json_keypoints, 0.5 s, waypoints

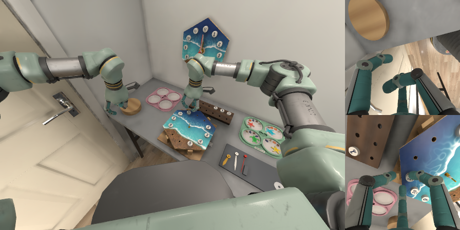R 546 -185 93, 0 0 -100, -70 71 0, 31, tips 0 -24 146, 20 12 146, -20 12 146. L 519 177 151, 10 17 -98, -49 -85 -19, 46, tips 0 -29 102, 28 -16 147, -28 -16 147. Base. Camera 104 -12 559, 64 -10 -76, -15 -99 0
{"right": {"points": [545.9, -185.0, 212.6, 564.1, -203.4, 92.7, 528.5, -167.2, 92.5], "thumb": [0.0, -23.6, 146.3], "index": [20.2, 11.7, 146.3], "middle": [-20.0, 11.8, 146.2]}, "left": {"points": [507.1, 156.8, 268.8, 502.9, 148.7, 144.7, 535.4, 204.5, 157.4], "thumb": [0.0, -28.5, 102.2], "index": [27.6, -16.1, 146.8], "middle": [-28.0, -16.1, 146.5]}, "base": [0.0, 0.0, 0.000]}

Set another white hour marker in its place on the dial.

{"right": {"points": [650.0, -259.7, 192.3, 659.8, -286.6, 73.0, 646.2, -237.1, 71.8], "thumb": [0.0, -24.6, 146.3], "index": [20.8, 12.0, 146.3], "middle": [-20.5, 11.9, 146.2]}, "left": {"points": [507.5, 156.1, 268.6, 503.1, 148.3, 144.5, 535.9, 204.0, 157.3], "thumb": [0.0, -28.3, 101.8], "index": [27.5, -16.5, 146.7], "middle": [-27.9, -16.9, 146.8]}, "base": [-0.1, 0.0, 0.000]}
